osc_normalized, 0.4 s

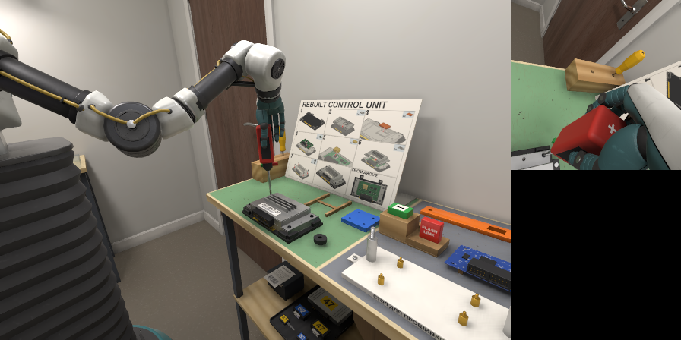R 571 -376 202, 1 -3 -100, 70 71 -2, 35, tips 26 19 124, 30 69 126, 4 69 125, -12 57 120, -28 65 109. Base. Camera 69 -874 356, 63 71 -32, 72 -68 -9

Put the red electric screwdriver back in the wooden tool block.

[-0.006, 0.005, 0.006, -0.002, -0.004, 0.214, 0.63, -0.016, -0.005, 0.019, -0.006, -0.013, -0.010, -0.003, 0.011, 0.003, 0.002, -0.016, -0.004, 0.000, 0.000, 0.000, 0.000, 0.000, 0.000]
